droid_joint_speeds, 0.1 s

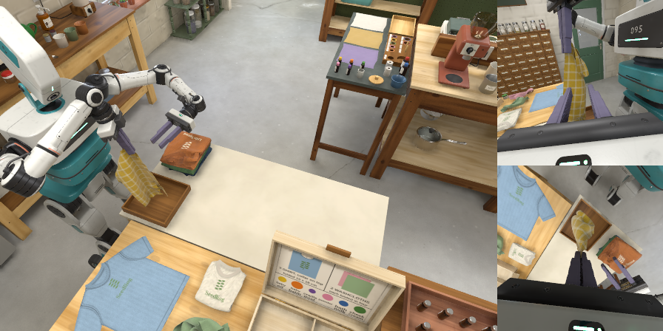R joints 117 19 -76 95 -71 102 -126, 407 -17 1171, 17 10 -98, -47 88 1, 2. L joints 68 60 -70 93 -20 75 -87, 413 121 1082, -25 -95 -16, -97 26 0, 39. Torso joints 356. Base. Camera 1103 -588 2018, -24 60 -76, 93 37 0

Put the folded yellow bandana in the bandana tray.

[-0.04, 0.01, 0.07, 0.02, -0.04, 0.01, -0.58, 0.98, -0.11, -0.13, 0.00, -0.06, 0.12, -0.01, -0.07, 0.69, 0.001, 0.000, 0.000, 0.00]
